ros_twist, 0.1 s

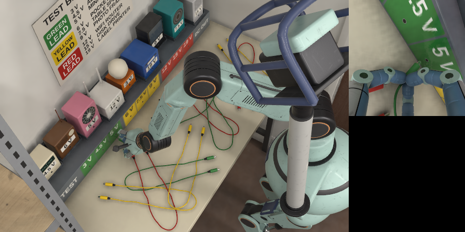R 543 260 28, 67 -2 -74, 34 -88 33, 1, tips 0 -9 134, 6 4 130, -8 7 134. Base. Camera -164 806 1541, 34 -41 -84, -83 -55 -7

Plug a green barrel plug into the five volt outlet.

twist: {linear: {x: 0.016, y: -0.039, z: 0.000}, angular: {x: 0.00, y: 0.00, z: -0.36}}
gripper: {position: 0.000}
thumb: {thumb_x: 0.000, thumb_y: 0.000, thumb_z: 0.000}
index: {index_x: 0.000, index_y: 0.000, index_z: 0.000}
middle: {middle_x: 0.000, middle_y: 0.000, middle_z: 0.000}
cmd_vel: {linear: {x: 0.000, y: 0.000}, angular: {z: 0.00}}
